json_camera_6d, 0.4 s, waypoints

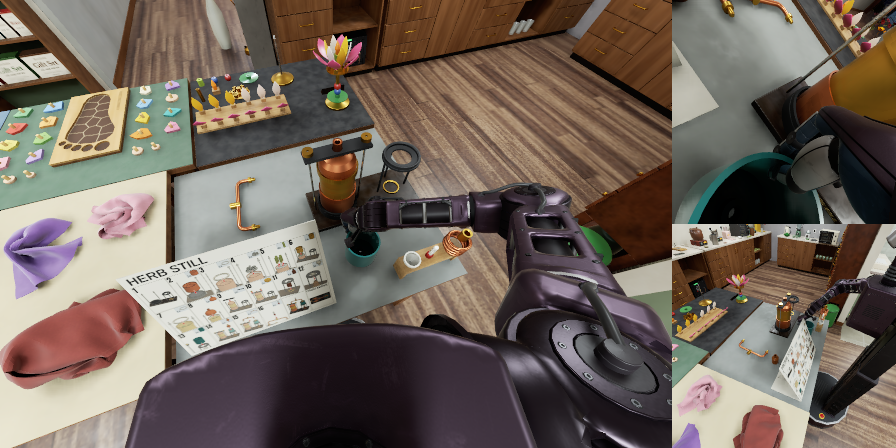R 47 26 686, 11 56 82, -56 -64 52, 0, tips 13 32 104, 20 41 105, 6 43 104, -9 36 47, -18 35 42. Base. Camera 715, 0 -47 -88
{"arm": {"position": [0.047, 0.026, 0.686], "rotation": [-0.820, 0.519, -0.242, -0.561, -0.643, 0.520], "gripper": 0.000, "thumb": [0.013, 0.032, 0.104], "index": [0.020, 0.041, 0.105], "middle": [0.006, 0.043, 0.104], "ring": [-0.009, 0.036, 0.047], "little": [-0.018, 0.035, 0.042]}, "base": [0.000, 0.000, 0.000]}

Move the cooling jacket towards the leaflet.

{"arm": {"position": [0.039, 0.032, 0.690], "rotation": [-0.821, 0.518, -0.241, -0.559, -0.641, 0.525], "gripper": 0.000, "thumb": [0.020, 0.066, 0.083], "index": [0.014, 0.023, 0.095], "middle": [0.004, 0.028, 0.094], "ring": [-0.009, 0.036, 0.047], "little": [-0.018, 0.034, 0.043]}, "base": [0.000, 0.000, 0.000]}
